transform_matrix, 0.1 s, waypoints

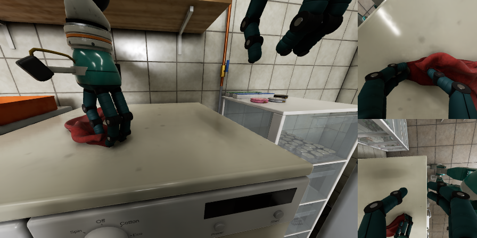R 346 -169 164, 0 0 -100, -100 1 0, 40, tips 0 -29 146, 12 28 146, -12 28 146. L 436 91 19, 4 4 -100, 65 75 6, 40, tips 0 29 146, 12 -28 147, -12 -28 147. Base. Head -10 18. Camera 190 -16 121, 94 -16 -31, -17 -99 0
right matrix: -0.005 -1.000 0.004 0.346 -1.000 0.005 -0.005 -0.169 0.005 -0.004 -1.000 0.164; gripper: 0.040; thumb: 0.000 -0.029 0.146; index: 0.012 0.028 0.146; middle: -0.012 0.028 0.146
left matrix: -0.755 0.655 0.041 0.436 0.656 0.754 0.043 0.091 -0.003 0.059 -0.998 0.019; gripper: 0.040; thumb: 0.000 0.029 0.146; index: 0.012 -0.028 0.147; middle: -0.012 -0.028 0.147
base: 0.000 0.000 0.000
head: -0.173 0.313

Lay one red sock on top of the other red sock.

right matrix: -0.006 -1.000 0.005 0.346 -1.000 0.006 -0.005 -0.169 0.005 -0.005 -1.000 0.165; gripper: 0.041
left matrix: -0.754 0.655 0.043 0.436 0.657 0.753 0.042 0.090 -0.005 0.059 -0.998 0.016; gripper: 0.041; thumb: 0.000 0.030 0.145
head: -0.167 0.302
